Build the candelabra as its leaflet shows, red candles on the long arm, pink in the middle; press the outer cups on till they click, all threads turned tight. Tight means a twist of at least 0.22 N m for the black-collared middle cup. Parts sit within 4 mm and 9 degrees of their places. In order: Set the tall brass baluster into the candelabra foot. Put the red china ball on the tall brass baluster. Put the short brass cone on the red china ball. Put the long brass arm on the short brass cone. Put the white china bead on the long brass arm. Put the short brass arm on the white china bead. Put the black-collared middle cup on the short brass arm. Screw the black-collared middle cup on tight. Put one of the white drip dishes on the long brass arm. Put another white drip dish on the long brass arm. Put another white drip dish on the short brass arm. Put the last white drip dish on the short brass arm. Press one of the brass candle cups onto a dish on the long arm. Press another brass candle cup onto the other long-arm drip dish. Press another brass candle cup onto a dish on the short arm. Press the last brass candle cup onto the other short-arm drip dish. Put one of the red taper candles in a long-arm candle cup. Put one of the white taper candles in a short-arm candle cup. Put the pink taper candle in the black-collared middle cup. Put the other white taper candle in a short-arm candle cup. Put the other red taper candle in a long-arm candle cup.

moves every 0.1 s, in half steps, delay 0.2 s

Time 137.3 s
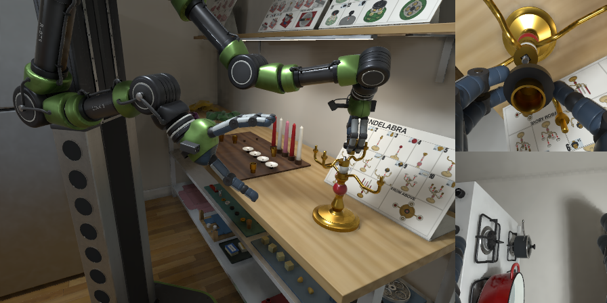C520 R513548368589514457513401494126t500425646i512574647m488574647e388535428 L592570449497600499520501598039t500528645i512471647m488471646e517520478

hold
L496498500
L490498499498502498500
L486500499498504496500
L484500499498504494500t500486497i500514496
L482500499498504494500
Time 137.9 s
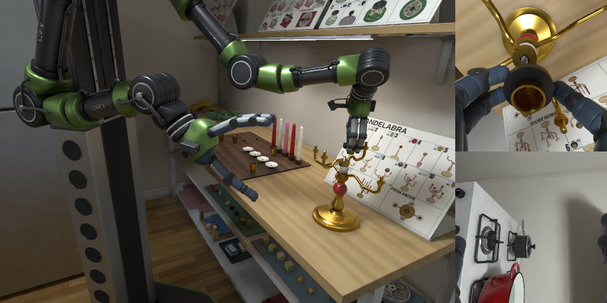C520 R513548368589514457513401494126t500425646i512574647m488574647e388535428 L592570449498600499521502598039t500528645i512471647m488471646e515522479

L482500499
L484500497496504496500
L486502499498502498500
L490506499i500512497m500512497
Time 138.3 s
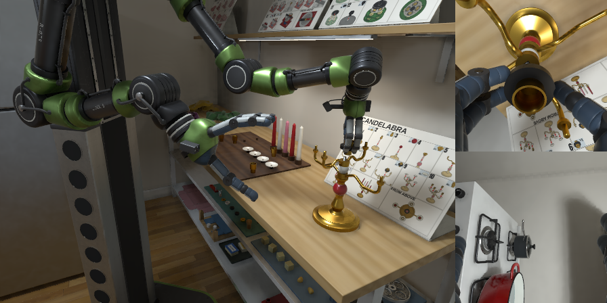C520 R513548368589514457513401494126t500425646i512574647m488574647e388535428 L589570448501600497523502597039t500528645i512472646m488472646e512525480

L494510500500498502500
L496512500502496504500m500511497
L498512502502496504500t500486496
L498512500502494506500
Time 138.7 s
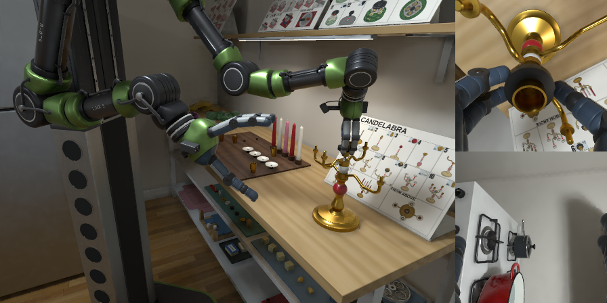C520 R513548368589514457513401494126t500425646i512574647m488574647e388535428 L588572448501600497523503597039t500528645i512472646m488472646e511525480

L498512500502494506500
L498510502
L498498502500502498500
hold
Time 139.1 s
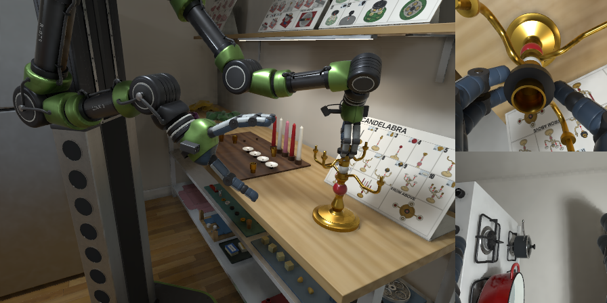C520 R513548368589514457513401494126t500425646i512574647m488574647e388535428 L588574448498600498520502598039t500528645i512472646m488472646e513523479

hold
L498498502
hold
hold
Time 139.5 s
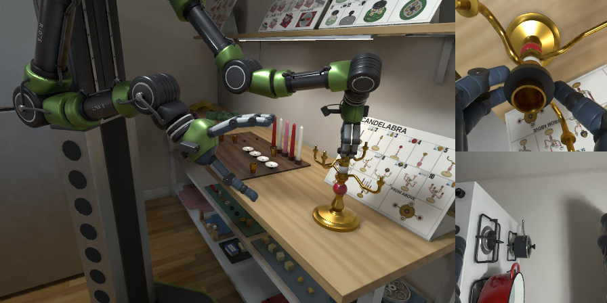C520 R513548368589514457513401494126t500425646i512574647m488574647e388535428 L588574448499600498521502598039t500528645i512472646m488472646e513524479

L496498502500500498500
L496498502502508498500t500488498i500511497m500510498
L496498500502546498500t500490498i500510497m500509498
L496498500500590498500t500491498i500509497
L496498502500624498500t500491498i500508498m500507498
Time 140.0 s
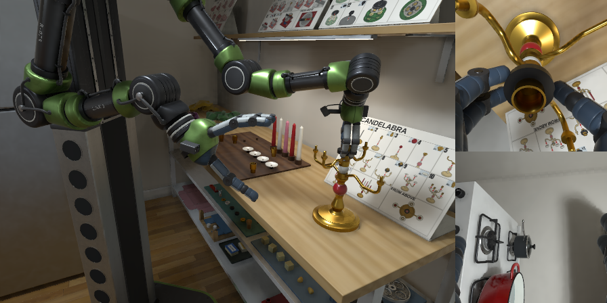C520 R513548368589514457513401494126t500425646i512574647m488574647e388535428 L588574448500600499528501596040t500529645i512472646m488472646e511525479

L496498502500638498500t500491498i500507498
L496498502500642498500m500506499
L496498500500642498500t500493499i500505499m500504499
L496498500500642496500t500497500i500501500m500501500
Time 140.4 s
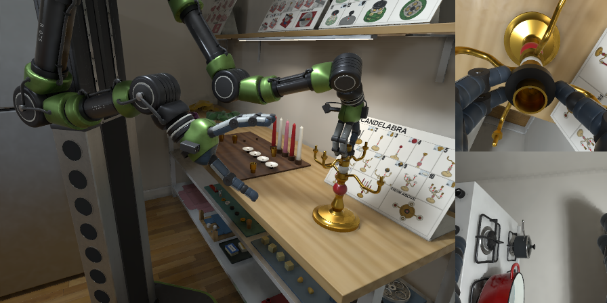C520 R513548368589514457513401494126t500425646i512574647m488574647e388535428 L588574448499600499586501551040t500530645i512473646m488472646e502534486

L496498500498634496500t500501500i500499500m500499500
L496498500498596496500t500501500i500497500m500497500
L496500500498544498500t500502499i500496500m500496500
L498500500498472500500t500503499i500495500m500495500
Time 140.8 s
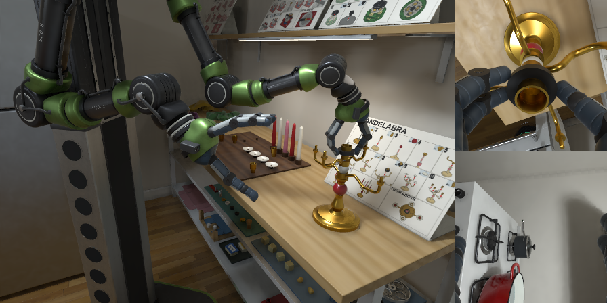C520 R513548368589514457513401494126t500425646i512574647m488574647e388535428 L588574448500600500597500477044t500532646i512472646m488472646e497538493

L498500500498414502500t500505499i500494500m500494500
L498498500500378500500t500505500
L500498500500364500500t500496501i500504501m500504501
L500498500502360498500t500496501i500504501m500505501
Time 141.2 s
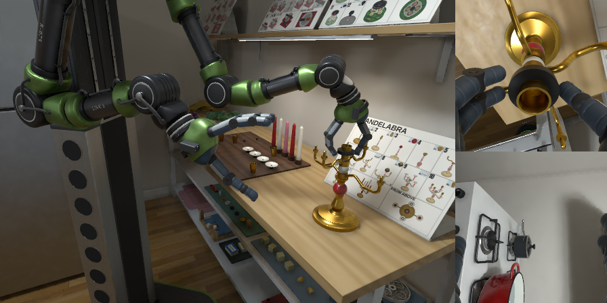C520 R513548368589514457513401494126t500425646i512574647m488574647e388535428 L587574448499600499599501511054t500537645i512466646m488466646e498537490

L500498502502358500500t500495500m500505500
L500496502502358500500i500504500m500504500
L500496504502372500500t500496499m500503499
L500496502502450500500t500493499i500505499m500505499
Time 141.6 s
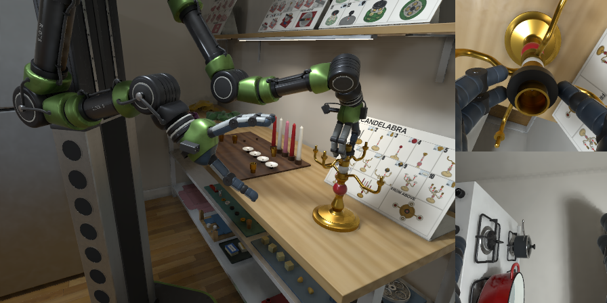C520 R513548368589514457513401494126t500425646i512574647m488574647e388535428 L587574448500600498559501580045t500533645i512470647m488471647e506530482

L498498502502540500500t500489498i500507498m500508498
L498498502500606500500t500491498
L496496502500634498500t500490498i500507498m500509498
L496496502500640498500
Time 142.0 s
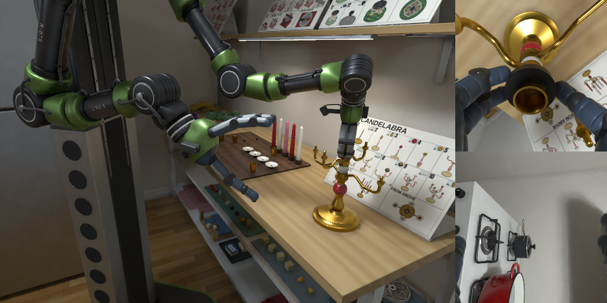C520 R513548368589514457513401494126t500425646i512574647m488574647e388535428 L588574447499600499559501581040t500530645i512473646m488472646e506530482

L496498502500642498500t500493499i500505500m500506499
L496498502500642496500t500497500i500501500m500502500
L496496500500636496500t500501500i500498500m500499500
L498496500498596496500t500501500i500497500m500497500
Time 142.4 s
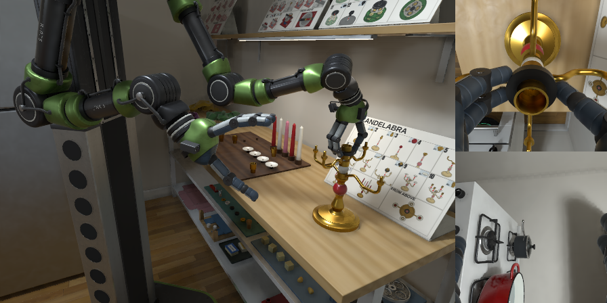C520 R513548368589514457513401494126t500425646i512574647m488574647e388535428 L588574448499600500599501512041t500531645i512474646m488473647e499537490

L498498500498544498500t500502499i500495500m500495500
L498498500498472498500t500503499i500495500m500494500
L498500500498414500500t500505500i500493500m500494500
L498500500500378500500
